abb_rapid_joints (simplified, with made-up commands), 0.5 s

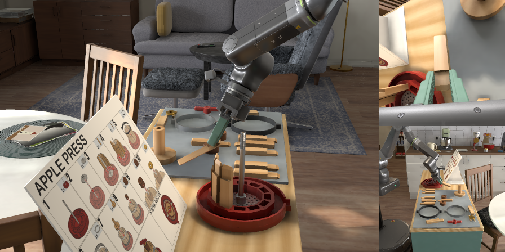R joints -6 46 77 42 49 -41, 633 123 99, 20 52 -83, 40 -82 -42, 23. Torso joints 506. Base. Camera 33 1027 561, 56 -75 -36, -80 -59 -1
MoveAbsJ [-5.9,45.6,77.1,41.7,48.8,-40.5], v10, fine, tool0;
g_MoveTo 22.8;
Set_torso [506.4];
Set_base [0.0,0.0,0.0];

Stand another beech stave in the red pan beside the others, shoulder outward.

MoveAbsJ [-16.6,48.8,62.1,20.5,75.1,0.1], v200, fine, tool0;
g_MoveTo 0.0;
